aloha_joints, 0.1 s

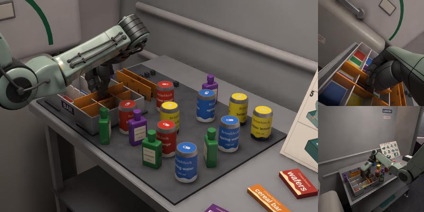R joints 25 15 87 43 -99 -82, 562 -66 938, 3 9 -100, 42 90 9, 0, tips 19 48 148, 31 65 149, 8 65 149, -13 52 67. Torso joints 790. Camera -464 -716 1556, 80 36 -49, 40 -91 -1
[0.436, 0.267, 1.511, 0.750, -1.726, -1.424, 0.00, 0.019, 0.048, 0.148, 0.031, 0.065, 0.149, 0.008, 0.065, 0.149, -0.013, 0.052, 0.067, 0.790]

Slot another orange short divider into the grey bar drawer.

[0.430, 0.261, 1.494, 0.737, -1.701, -1.442, 0.00, 0.021, 0.063, 0.143, 0.029, 0.058, 0.147, 0.007, 0.058, 0.146, -0.013, 0.052, 0.067, 0.790]
